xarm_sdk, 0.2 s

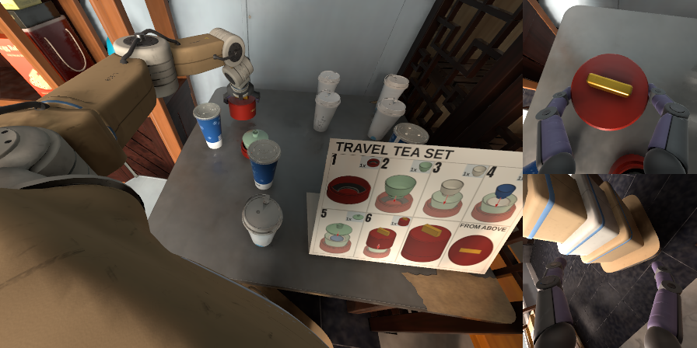R 173 -283 723, -28 60 -75, 75 -35 -56, 126, tips 0 -74 146, 0 74 147. L 602 554 859, 46 43 -77, 68 -73 0, 104, tips 0 61 147, 0 -60 147. Base. Camera 88 47 1287, 49 39 -78, 62 -78 0
right.set_servo_cartesian([172.5, -282.8, 723.2, -143.2, -20.4, 50.1])
right.set_gripper_position(850)
right.move_thumb(0.0, -74.4, 146.1)
right.move_index(0.0, 73.7, 146.7)
left.set_servo_cartesian([602.5, 554.3, 858.8, 179.9, -39.2, 43.0])
left.set_gripper_position(704)
left.move_thumb(0.0, 60.7, 146.6)
left.move_index(0.0, -60.3, 147.4)
base.move(0.0, 0.0, 0.0)

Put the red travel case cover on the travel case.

right.set_servo_cartesian([172.7, -283.1, 723.0, -143.2, -20.4, 50.1])
right.move_index(0.0, 73.6, 146.8)
left.set_servo_cartesian([617.9, 535.0, 891.0, 180.6, -37.7, 34.0])
left.set_gripper_position(605)
left.move_thumb(0.0, 23.7, 144.5)
left.move_index(0.0, -4.3, 139.4)
